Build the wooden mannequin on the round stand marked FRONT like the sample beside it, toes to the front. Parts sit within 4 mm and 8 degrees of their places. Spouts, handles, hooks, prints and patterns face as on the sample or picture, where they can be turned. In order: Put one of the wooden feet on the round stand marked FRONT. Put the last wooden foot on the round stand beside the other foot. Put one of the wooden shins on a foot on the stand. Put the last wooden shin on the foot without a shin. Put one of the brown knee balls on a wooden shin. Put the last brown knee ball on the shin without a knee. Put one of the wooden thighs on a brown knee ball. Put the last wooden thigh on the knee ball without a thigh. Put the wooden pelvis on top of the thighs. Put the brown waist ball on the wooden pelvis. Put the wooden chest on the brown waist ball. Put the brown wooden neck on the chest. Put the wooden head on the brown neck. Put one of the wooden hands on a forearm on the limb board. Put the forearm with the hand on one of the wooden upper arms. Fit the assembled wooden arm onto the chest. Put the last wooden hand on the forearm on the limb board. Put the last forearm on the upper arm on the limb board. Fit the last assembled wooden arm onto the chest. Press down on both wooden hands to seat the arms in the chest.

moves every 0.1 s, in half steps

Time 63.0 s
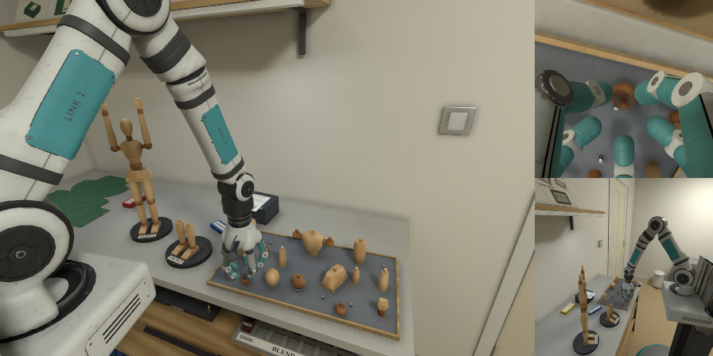C524 R482636400500600500453500588039t500472647i526492647m517522647r484522646l474492646e453481366

R500534500502508499500
R502534499
R501530498
R499520496
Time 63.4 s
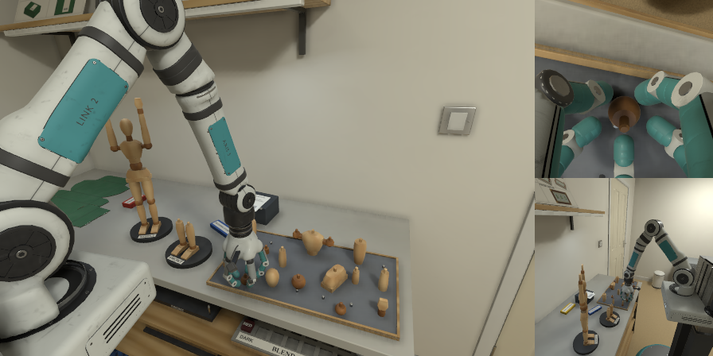C524 R482643400500600500455500589039t500472647i526492647m517522647r484522646l474492646e457486370

R499510498500500500500
hold
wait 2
Rt500504500i497501500m497497500r501498500l502501500
Rt500505500i495501500m496496500r502496500l504501500
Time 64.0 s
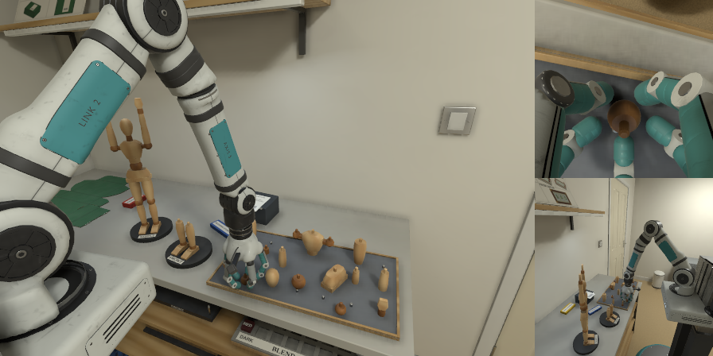C524 R482644400500600500455500589037t500474647i525492647m516521647r484522646l474492646e458487371

Rt500505500m497496500
Rt500505500i495501500m497495499r503496500l504501500
Rt500505500i495502500m497495499r503497500l504501500
Rt500505500i495502500m497496500r503497500l504501500
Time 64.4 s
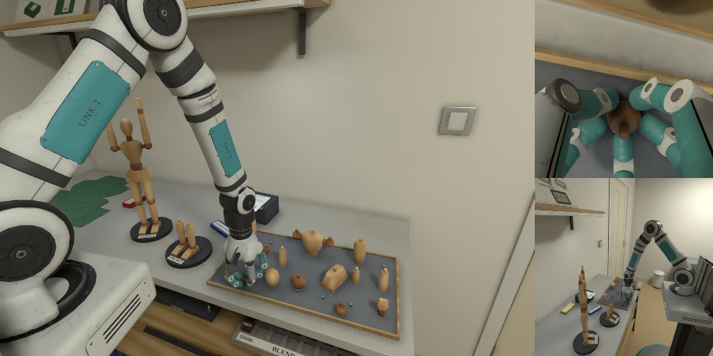C524 R482644400500600500455500589026t500479647i520493647m512517646r487518646l478493646e458487371

Rt500505500i495502500m497496500r503496500l504501500
Rt500500499i495502500m500501500r499500500l504502500
Rt500499499i499500499l504502500
Rt500506497i493502496m495493496r505494496l506502497
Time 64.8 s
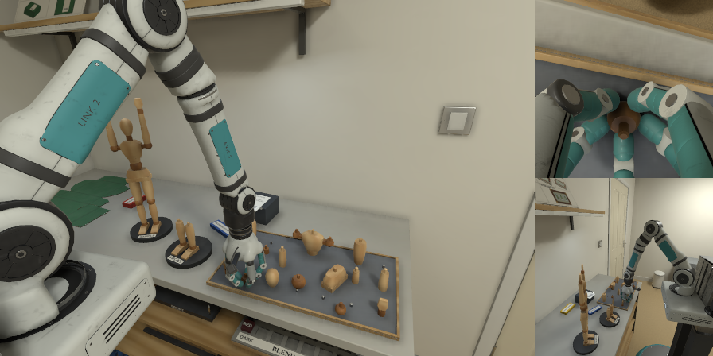C524 R482644400500600500455500589026t500480646i518494648m512517647r487518647l481494647e458487371

Rt500512496i486504492m491487493r509487493l512504493
Rt500511495l512504492
R499490498t500510495i486505492
R499474498
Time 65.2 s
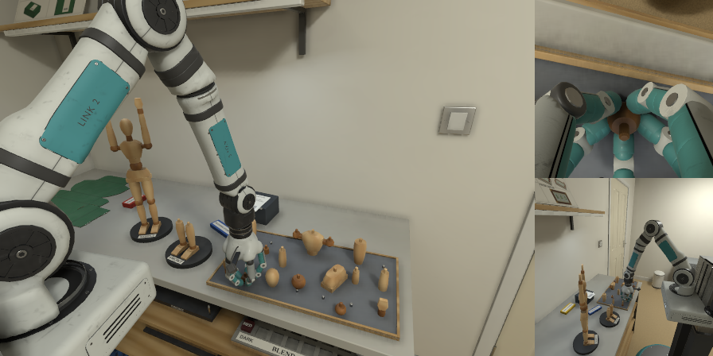C524 R482643400500600500455500589021t500483646i517495647m511515647r488516647l482495646e457486371

R496450501m492488492l511503494
R491428505i487504493
R475416515
R455420531500502500500t500510495i486504492m491487492r509488492l512504493
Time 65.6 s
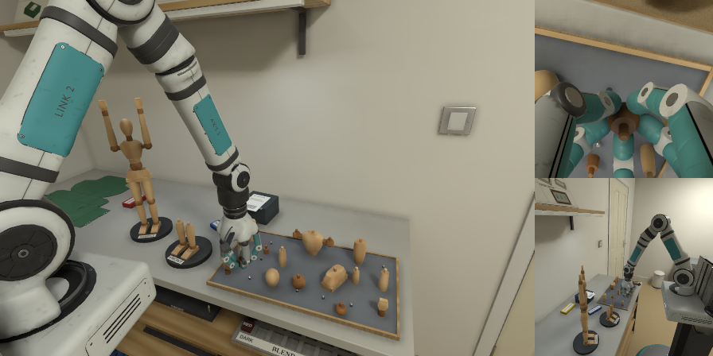C524 R478628403500600501456500590021t500483646i517495646m510515647r488516647l482494646e449478363

R436434547t500511494i485505491m490486491r510486491l514504492
R424450556t500513493i483506490m489485489r511485490l515505491
R419462560m489484489r512484490l516505491
R417468560501502502500
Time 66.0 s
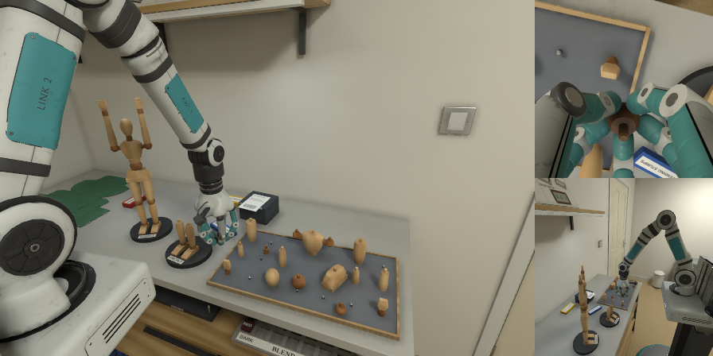C524 R462618415501600500456500590021t500483646i516495646m510515646r488516646l482494646e437473361

R417470560i483506490
R417470560501502502500
R417468560
R417468560500502500500
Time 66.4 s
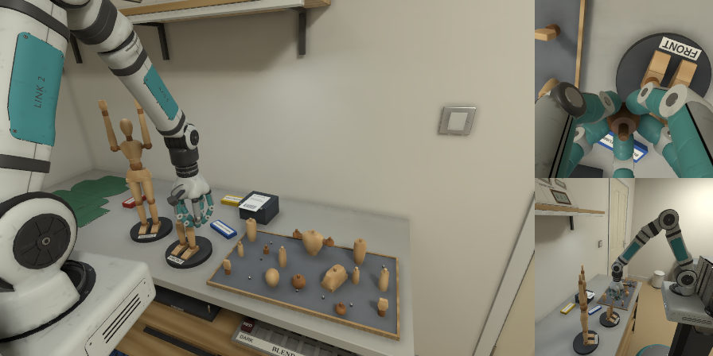C524 R444611428501600500458500591021t500483646i516495646m510515646r488516647l482494646e429472363

R421470557
R427474551t500512494i485505492m490486491r510487491l513504493
R443478541t500513493i484506491m489485490r511485490l515505492
R462484527t500510495i488504494m492488493r509489493l510503495
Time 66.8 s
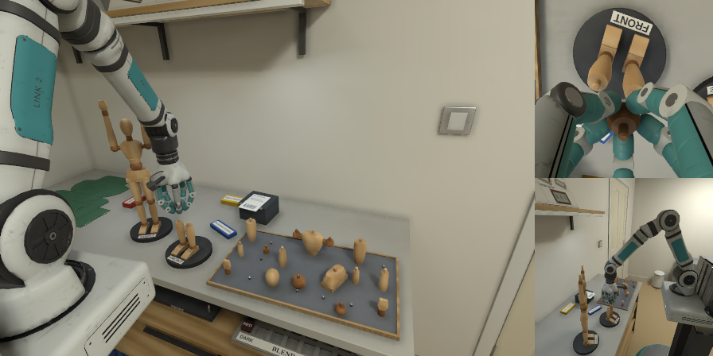C524 R429606439501600500458501591021t500483646i516495646m510515646r488516647l482494646e422473366

R481490514
hold
R499498498501500502500
hold
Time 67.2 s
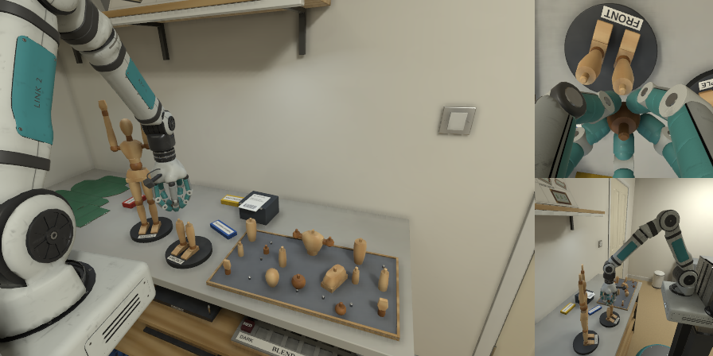C524 R428606440500600500458500591021t500483647i517494647m511515647r488516647l482494646e422473366

hold
R501512498504500501500
R503526495
R503534495504500501500
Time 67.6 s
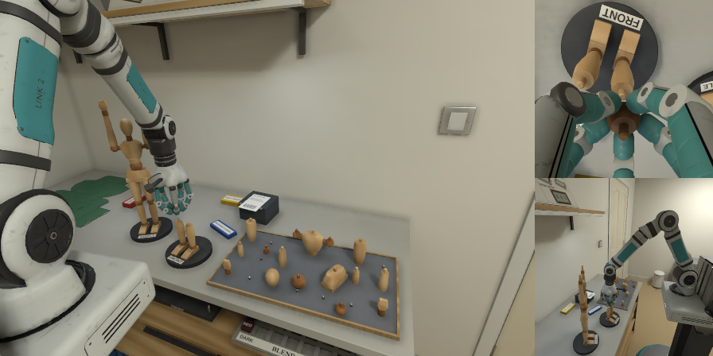C524 R428610440500600502458498591021t500483647i517494647m511515647r488516647l482494646e422474367

R501532498
R501522498
R501514498
R501508498
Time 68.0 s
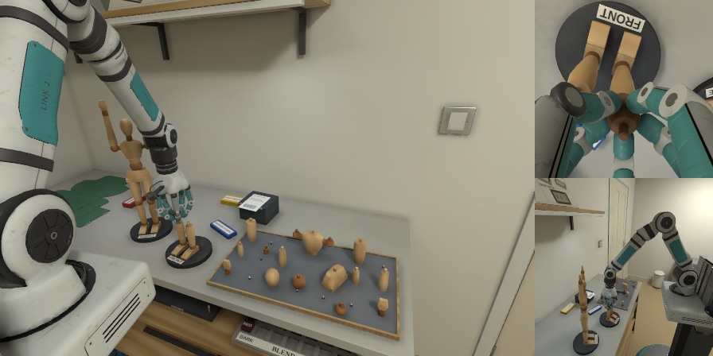C524 R428615440500600503458498591021t500483647i517494647m511515647r488516647l482494646e422475370

R501508498
R501506498
R501506498t500511494m491488492r508488492l509503495
Rt500512493i486505492m490487491r509486491l511503495
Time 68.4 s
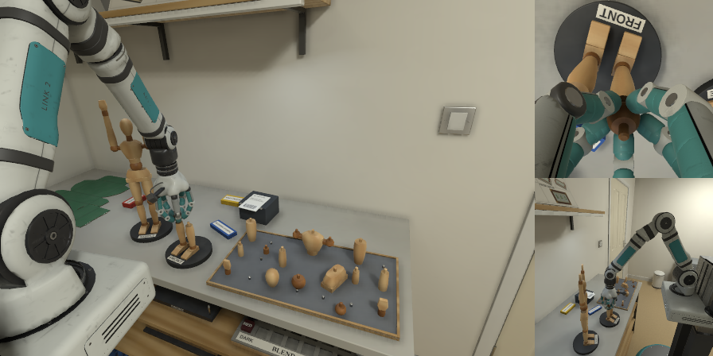C524 R428616440500600503458497591021t500483646i516494647m510515647r488516646l482494646e422476371

R501506498t500513493i484506491m489485490r510485490l513504494
Rt500514492i483506490m488484488r512484489l514504492
R501504496
R501504496t500515491i482506489m488482487r513483488l516505491
R501510496t500516491i481507488r514482487l517505491
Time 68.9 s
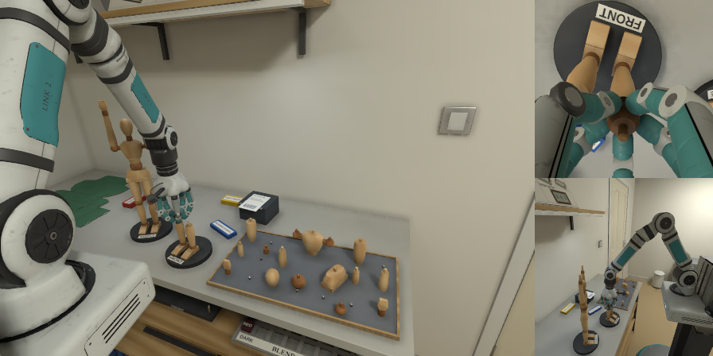C524 R428616440500600503458497591020t500483646i516495646m510515646r488516646l482494646e422476371

R500516494
R500520494m488481487
R500520494
R500516494
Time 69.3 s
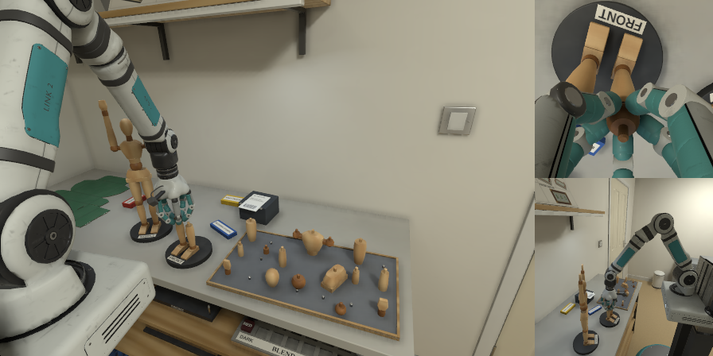C524 R428618440500600503458497591020t500483646i516495646m510515646r488516646l482494646e422477373

Rt500515492i480507487m488482487l519506488
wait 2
R501504496
R499496498
R499496498
